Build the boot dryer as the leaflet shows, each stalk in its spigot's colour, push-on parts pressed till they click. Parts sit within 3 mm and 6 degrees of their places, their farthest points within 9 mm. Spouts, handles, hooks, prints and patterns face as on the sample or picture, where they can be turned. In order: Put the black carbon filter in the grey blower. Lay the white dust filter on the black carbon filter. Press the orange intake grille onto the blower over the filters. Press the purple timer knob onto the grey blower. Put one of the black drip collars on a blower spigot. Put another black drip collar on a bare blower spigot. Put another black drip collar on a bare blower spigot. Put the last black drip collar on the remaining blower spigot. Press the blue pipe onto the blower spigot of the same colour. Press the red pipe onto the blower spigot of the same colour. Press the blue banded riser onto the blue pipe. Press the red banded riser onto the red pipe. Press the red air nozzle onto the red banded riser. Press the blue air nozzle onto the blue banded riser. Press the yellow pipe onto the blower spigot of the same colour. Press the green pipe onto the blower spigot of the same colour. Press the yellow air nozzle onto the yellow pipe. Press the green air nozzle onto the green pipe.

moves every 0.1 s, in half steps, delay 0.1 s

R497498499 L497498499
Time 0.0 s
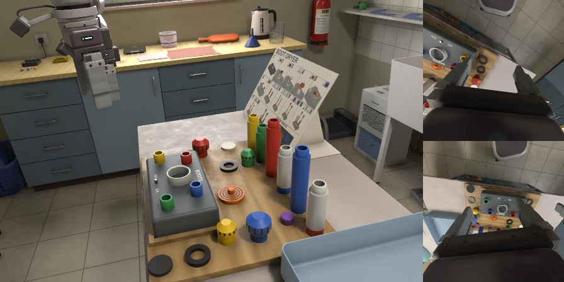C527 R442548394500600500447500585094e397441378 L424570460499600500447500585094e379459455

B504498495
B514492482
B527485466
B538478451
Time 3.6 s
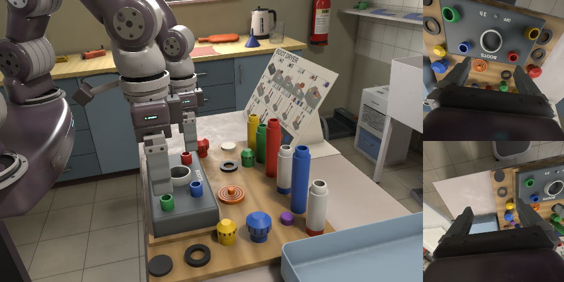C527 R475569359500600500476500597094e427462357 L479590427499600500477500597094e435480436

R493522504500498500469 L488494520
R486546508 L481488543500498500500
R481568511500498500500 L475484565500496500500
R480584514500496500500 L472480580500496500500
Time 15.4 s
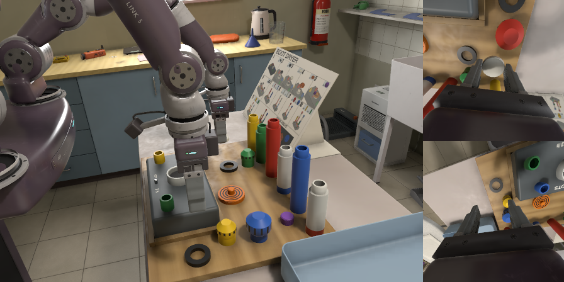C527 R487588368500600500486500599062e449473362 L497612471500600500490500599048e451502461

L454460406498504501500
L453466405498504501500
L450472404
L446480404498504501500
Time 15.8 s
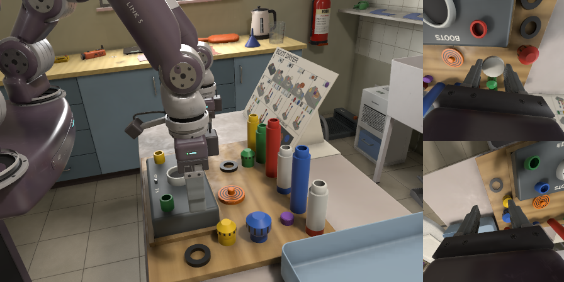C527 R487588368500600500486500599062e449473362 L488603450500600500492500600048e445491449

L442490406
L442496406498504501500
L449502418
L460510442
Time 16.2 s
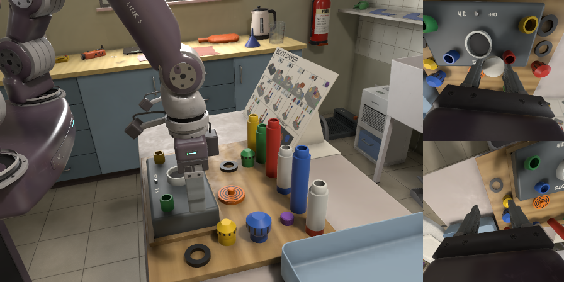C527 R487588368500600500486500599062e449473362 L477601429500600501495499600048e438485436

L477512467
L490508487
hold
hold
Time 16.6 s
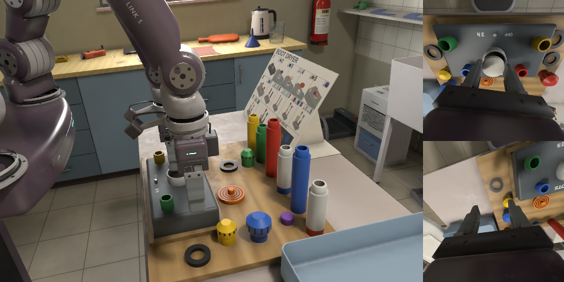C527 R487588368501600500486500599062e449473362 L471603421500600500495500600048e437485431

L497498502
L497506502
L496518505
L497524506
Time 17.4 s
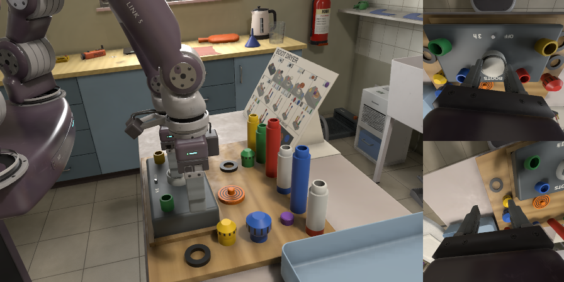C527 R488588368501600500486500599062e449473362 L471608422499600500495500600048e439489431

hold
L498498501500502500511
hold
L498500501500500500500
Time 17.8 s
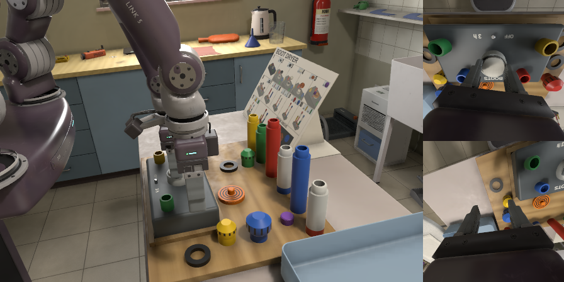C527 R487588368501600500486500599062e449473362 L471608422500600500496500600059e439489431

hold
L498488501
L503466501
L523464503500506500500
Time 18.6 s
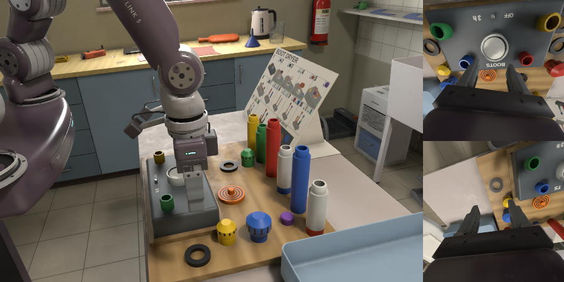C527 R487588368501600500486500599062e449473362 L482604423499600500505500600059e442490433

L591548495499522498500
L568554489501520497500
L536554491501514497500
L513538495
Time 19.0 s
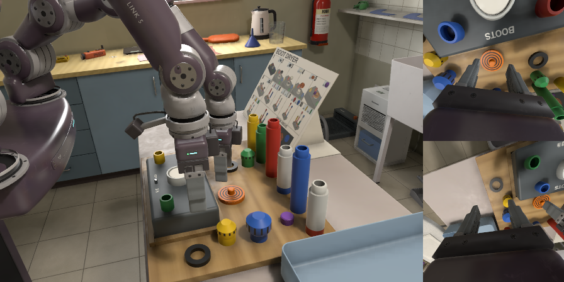C527 R488588368501600500486500599062e449473362 L501614421498600500521500598059e453507432

L503516498
hold
hold
hold
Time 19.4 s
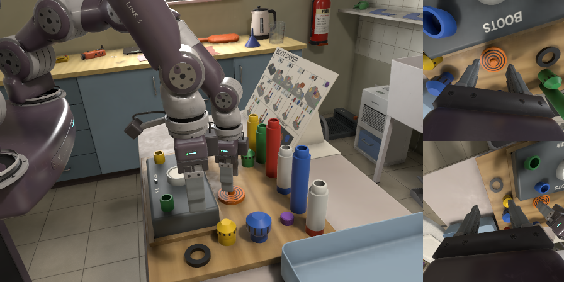C527 R487588368501600500486500599062e449473362 L504619421499600500523500597059e455512431

hold
L498516501500500500472
L498532501
L498532501499500498500
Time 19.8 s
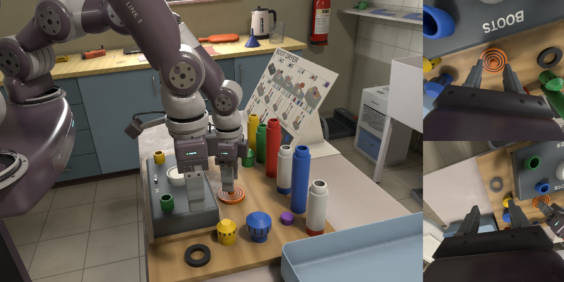C527 R487588368501600500486500599062e449473362 L503622421499600500523500597032e456513431

L498524501
L497514502
hold
hold
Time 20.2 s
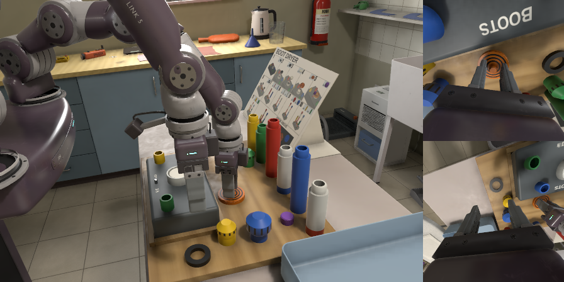C527 R487588368501600500486500599062e449473362 L503626421499600500523500597031e457518431

hold
hold
L498498501500500500477
hold
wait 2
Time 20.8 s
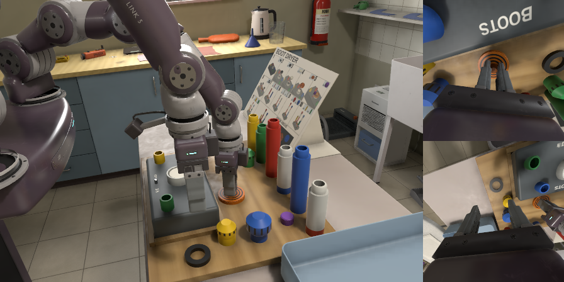C527 R487588368501600500486500599062e449473362 L504626421500600500523500597016e457518431

L498486501
L498466501
L492442502
L483420503500502500500
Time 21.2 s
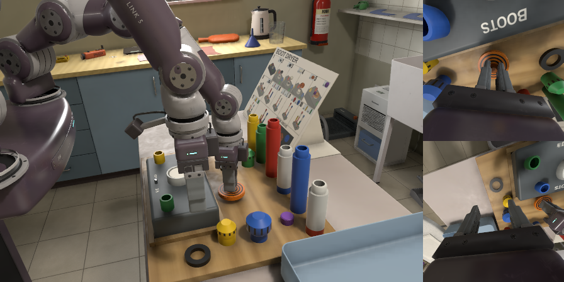C527 R488588368500600500486500599062e449473362 L504621421500600500523500597016e456515431

L466416505501504502500
L446424505501504502500
L426440503501504502500
L413456501499506503500
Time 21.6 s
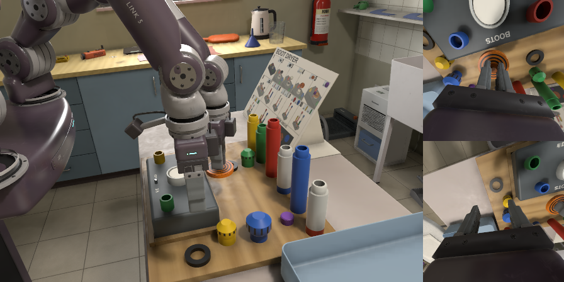C527 R487588368500600500486500599062e449473362 L495605421501600500526500597016e449499432

L409470501499506503500
L409482501501504502500
L423494502501504502500
L448508502
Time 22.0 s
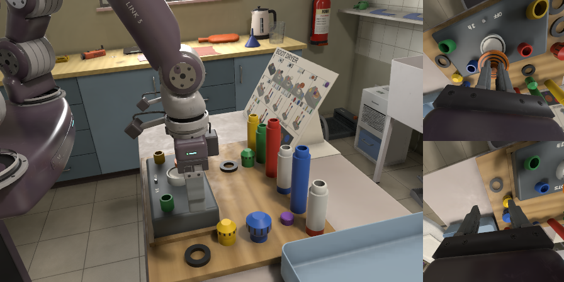C527 R487588368500600500486500599062e449473362 L476599421500600500529500596016e438486432

L470514501
L487508501
hold
hold
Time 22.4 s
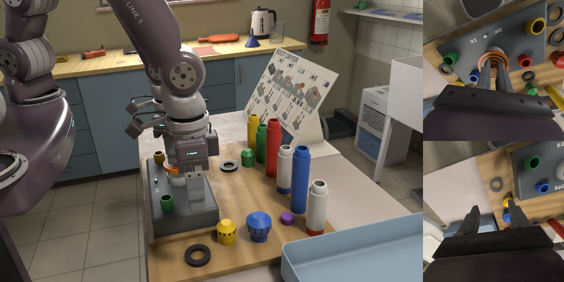C527 R488588368500600500486500599062e449473362 L471601421499600500530500595016e435484432

hold
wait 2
L497500502
hold
hold
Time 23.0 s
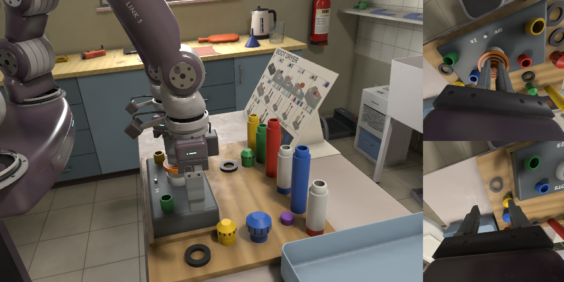C527 R487588368501600500486500599062e449473362 L471601421500600500530500595016e435484432

hold
L498512501
L499524503
Re498500501 L499524503e520514495
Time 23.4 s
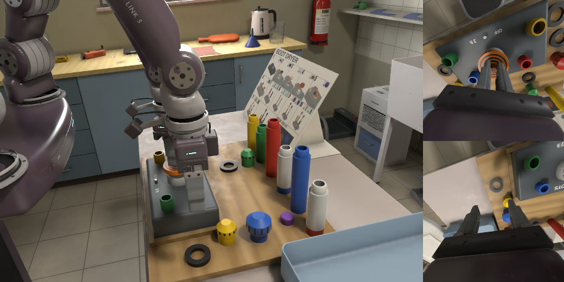C527 R487588368501600500486500599062e449473362 L471603422499600500530500595016e436485432

L498520501
L498518501
L498518501
L498520501
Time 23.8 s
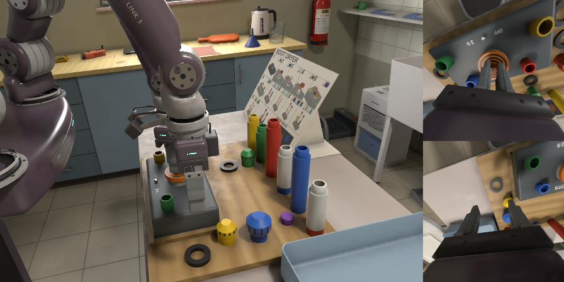C527 R487588368501600500486500599062e449473362 L471607422500600500530500595016e439488431

L497526502
L497526502
hold
L498514501
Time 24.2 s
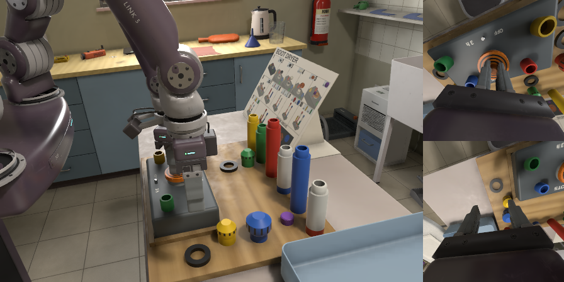C527 R487588368501600500486500599062e449473362 L471608422500600500530500595016e440489431

L497504502
L497500502
L498498501
L498496501
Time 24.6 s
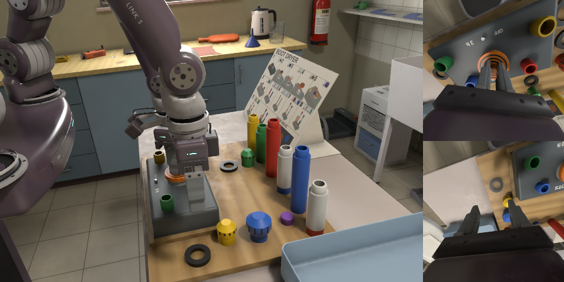C527 R488588368500600500486500599062e449473362 L471608422500600500530500595016e440489431

hold
hold
R498498501500502500481 L498496501500500500514
hold
R498498501500500500500
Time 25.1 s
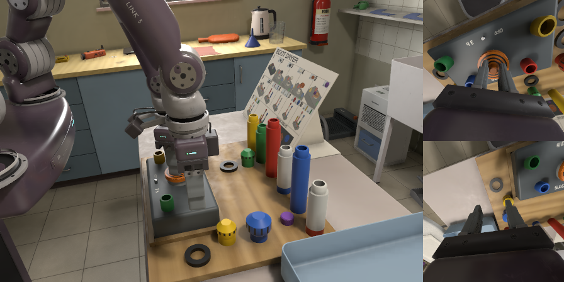C527 R488588368500600500487500599043e449473362 L471608422500600500530500595030e440489431

hold
R506504506 L497488502
R522512515500498496500 L497466502
R543522527502496492500 L502452515500496500500
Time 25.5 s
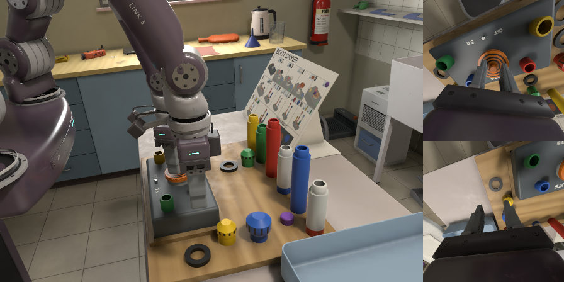C527 R488589368500600500486500599043e450474363 L471607422500600500530500595030e439488431

R562532536503494489500 L511452535500490500500
R572538542502492487500 L519458558501482502500
R576540545504494486500 L525466578501476502500
R576538545504494486500 L528472590500472500500
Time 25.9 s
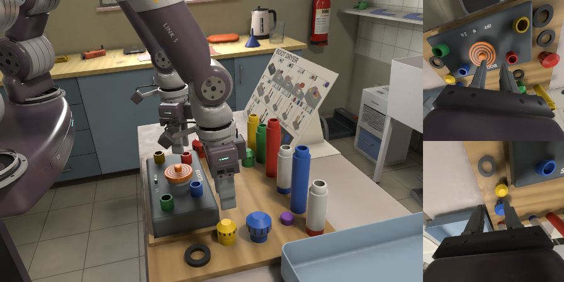C527 R501595375507600502482500598043e458481367 L474597429500600500523500597030e435482437

R576538545503492485500 L530476593500472500500
R575540543505492484500 L530478593500472500500
R575542543505494484500 L530482593503472501500
R570544543504494486500 L526484579503476501500
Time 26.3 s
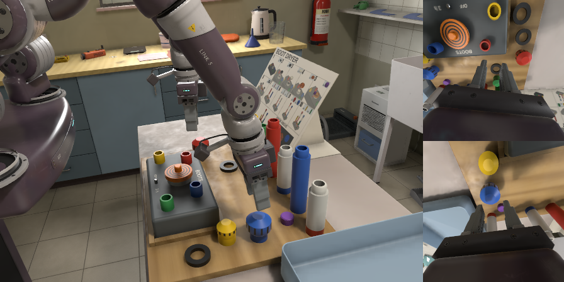C527 R520606386517598505476499597043e467493372 L481591451499600499499501600030e436480448

R565548542504494486500 L520486560502482499500
R550548532504494486500 L510492538502488499500
R530542520 L503496517
R512528509502498495500
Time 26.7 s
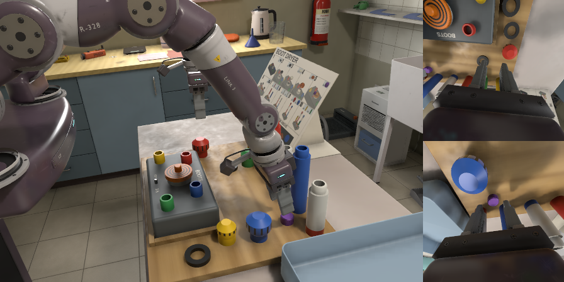C527 R533617394525596508472499596043e474507376 L485589463499600499487501599030e437481455

hold
hold
hold
hold
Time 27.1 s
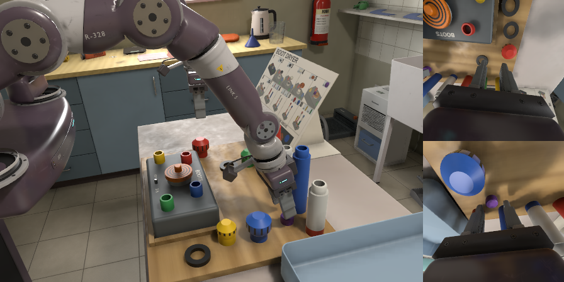C527 R534619395526596509472499596043e476511377 L485589463500600500487500599030e437481455

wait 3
R498496501
hold
R500498500
hold
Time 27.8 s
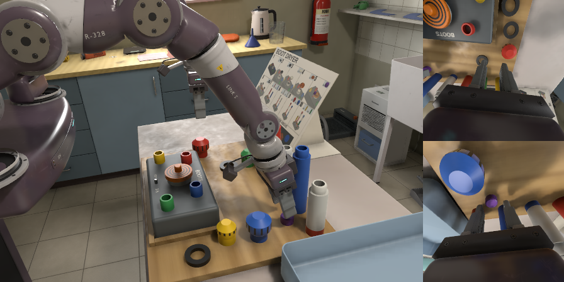C527 R534619395527596509472499596043e476511377 L485589463500600500487500599030e437481455

R499500498
R498514497
R498528492
R499532494
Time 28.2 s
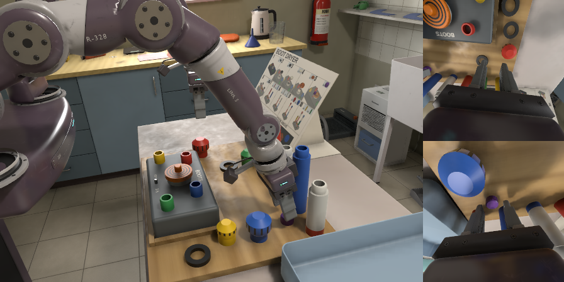C527 R534621394526596509472499596043e476512377 L485589463500600500487500599030e437481455

R501528497
R497516499
R497502499499500498500
hold
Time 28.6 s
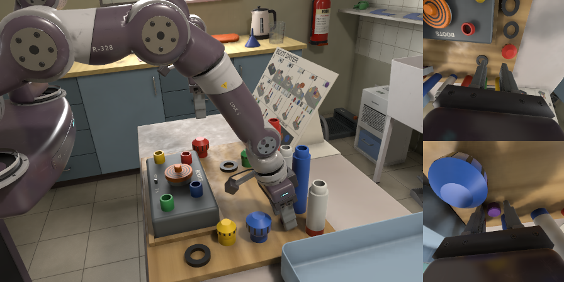C527 R535627394526596508472499596043e477517377 L485589463500600500487500599030e437481455

hold
R498498501500500500475
hold
hold
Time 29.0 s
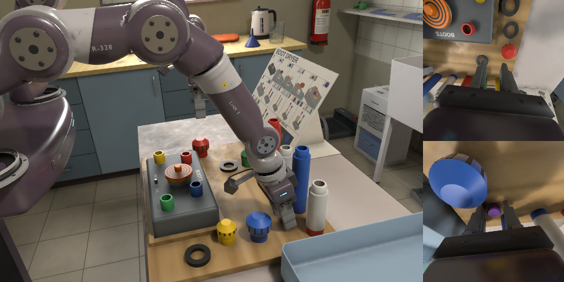C527 R534626394527596508472500596041e477517377 L485589463500600500487500599030e437481455

hold
R497494499
R496474500
R490452506500502500500
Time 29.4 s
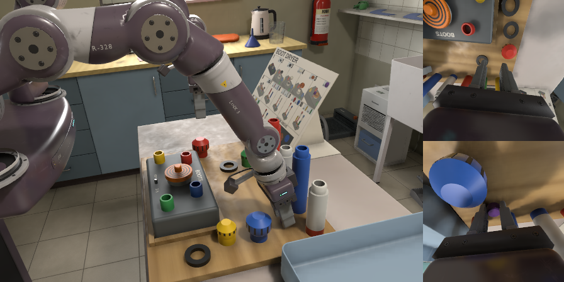C527 R534626394527596508472500596029e477517377 L485589463500600500487500599030e437481455

R465440520499508503500
R438438533497512504500
R418442535497514504500
R408448531498516505500
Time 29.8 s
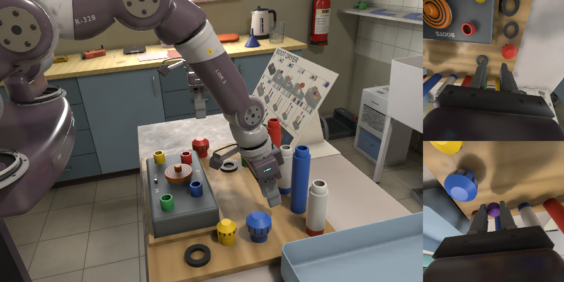C527 R527615398526596506477500597029e471505380 L485589463499600500487500599030e437481455

R400456526498516505500
R397462521497516504500
R396466519497518504500e441452522 Le503504501
R393468519497518502500
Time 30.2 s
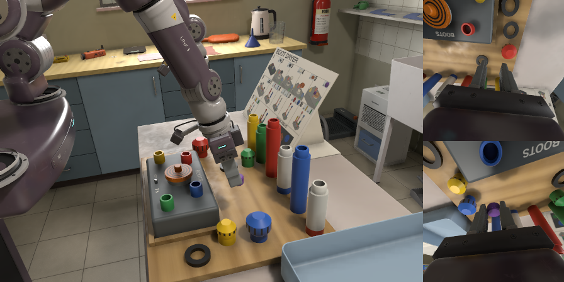C527 R504604404525597501490501600029e458491385 L485589463499600500487500599030e437481455

R393474519497516502500
R391478518498516501500
R390486521500518500500
R392494524502518499500 L499498498
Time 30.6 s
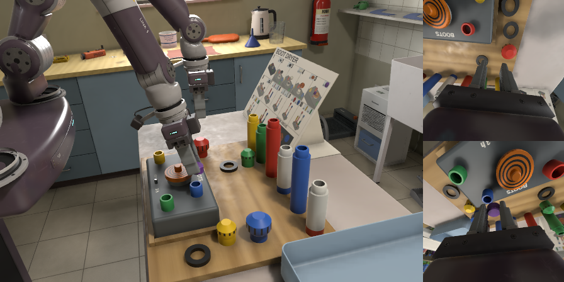C527 R481598409526597497503503600029e442483388 L485589463499600500487500599030e437482455

R397508528502516499500
R406518532503514498500
R429528529503510498500
R453530519502506499500
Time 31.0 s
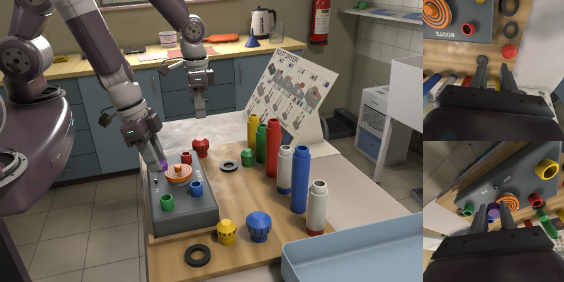C527 R460600416528596495515501599029e428483390 L485589463500600500487500599030e437482455

R477520508
hold
hold
hold
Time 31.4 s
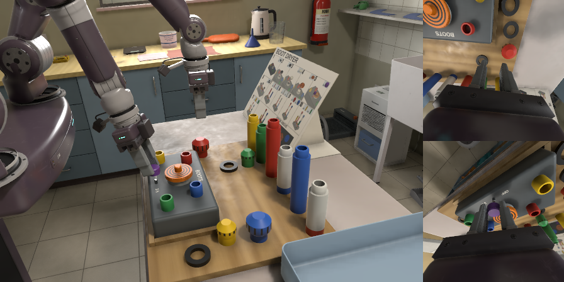C527 R456604418527596495517500599029e425487393 L485589463500600500487500599030e437482455

R497512499502500499500
R498526501
R498528501
R499522498
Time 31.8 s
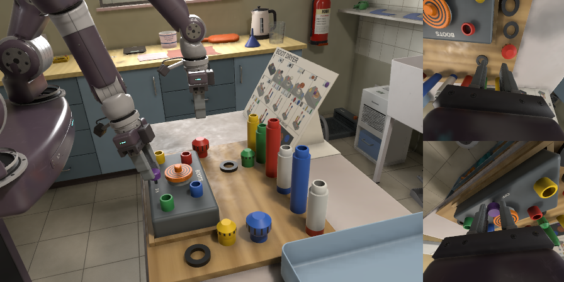C527 R456607418528596495517500599029e426490394 L485589463500600500487500599030e437482455

R499518498
R496520497
R498520497
R498520497
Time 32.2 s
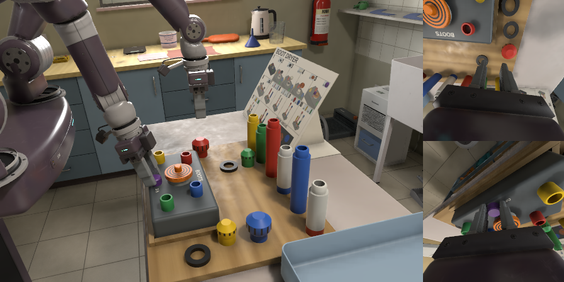C527 R457612418528596496517499599029e426494395 L485589463500600500487500599030e437482455

R498520497
R498520497500500504500
R498514497
R498506497e509498508 Le500502500
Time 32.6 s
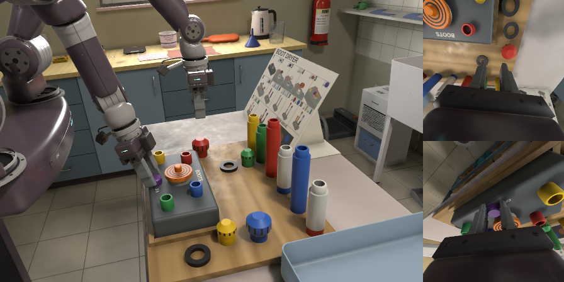C527 R457612418529596496517499599029e426495395 L485589463500600500487500599030e438482455

R496502497
R496500497
hold
hold
R496500497500502500510
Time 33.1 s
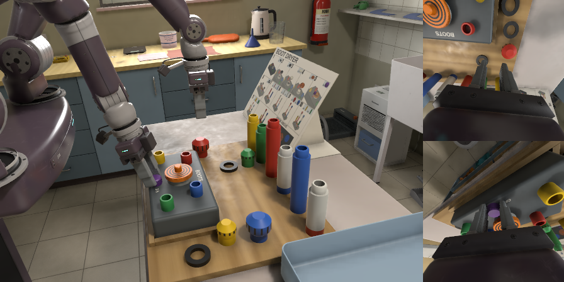C527 R457612418528596496517499599029e427494396 L485589463500600500487500599030e437482455

hold
hold
R499498498
R499486498
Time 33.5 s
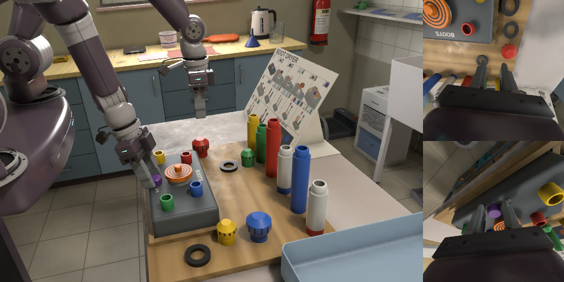C527 R456612418528596496518499598039e427494396 L485589463500600500487500599030e437482455

R499466498
R508456489499496503500
R522458469497494506500
R538468449494492510500
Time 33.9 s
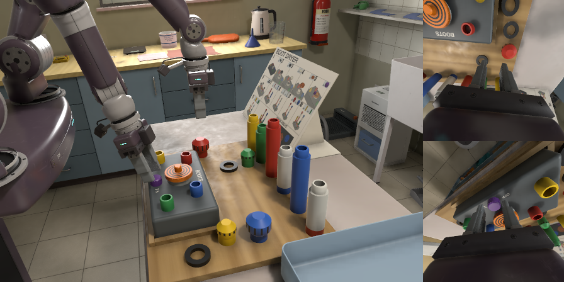C527 R457606417527596496516500599039e427488394 L485589463500600500487500599030e437482455

R551480432491488512500
R558488424492486514500
R559492421494486515500
R557500417497486515500
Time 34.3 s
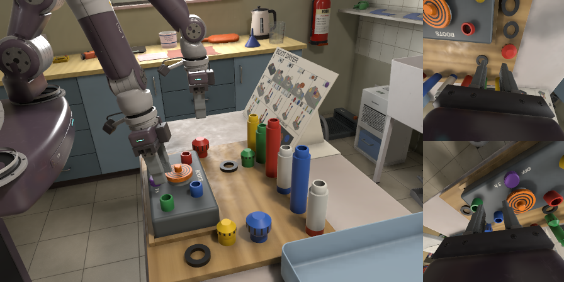C527 R466601406520598494509505599039e437481388 L485589463500600500487500599030e437482455

R551510416499484514500
R545524417501484513500
R539536418502484512500
R529552426504484511500
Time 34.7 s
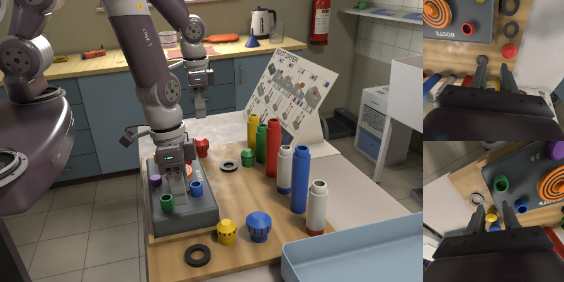C527 R479604386507600495495505600039e454481379 L485589463500600500487500599030e437482455

R519566436505486509500
R510566453505490504500
R502554471503494501500
R499536487500496500500
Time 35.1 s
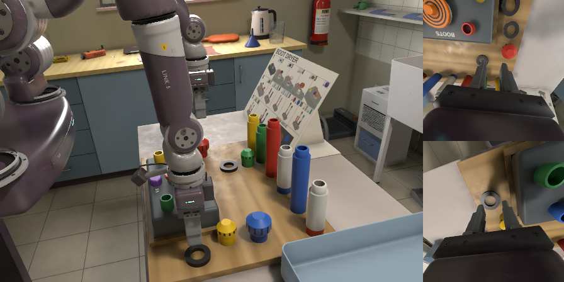C527 R484617372500600500485500599039e469492369 L486589463500600500487500599030e437482455

R498514497500498500500
hold
hold
hold
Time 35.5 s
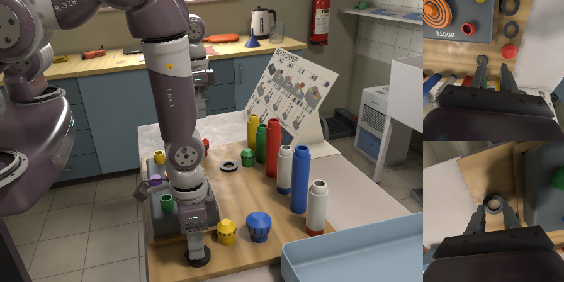C527 R484622370500600500483500599039e471496368 L485589463500600500487500599030e437482455

R500512500500500500528
R500524500
R498524501
R498518501
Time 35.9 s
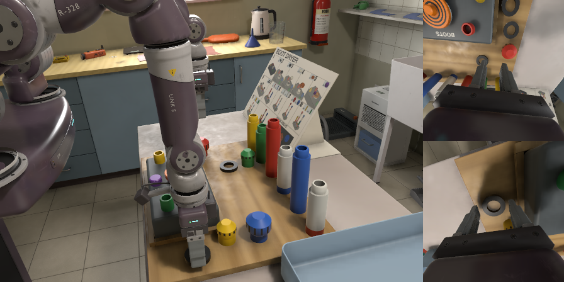C527 R484625370500600500483500599067e473499368 L485589463500600500487500599030e437482455

R498508501501500497500
hold
R497498499
hold
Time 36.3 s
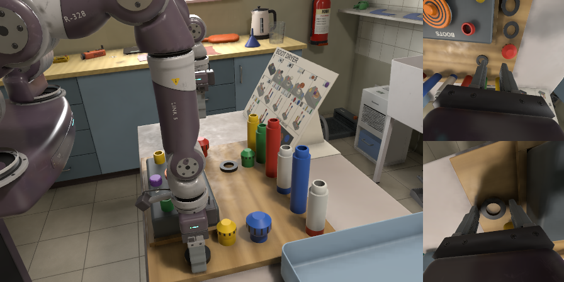C527 R485627370501600500483500599067e474501369 L485589463500600500487500599030e437482455

R499498498500500500480
hold
hold
R498498501
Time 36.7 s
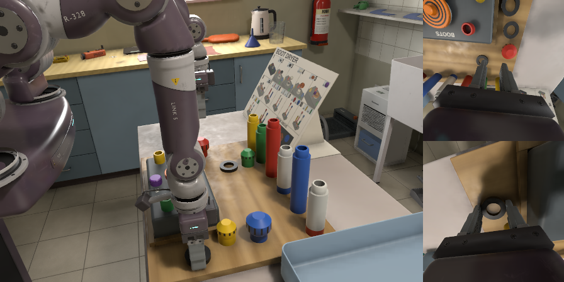C527 R485627370501600500483500599053e474501368 L485589463500600500487500599030e437482455

R498494501
R497472502
R494446506
R486422515
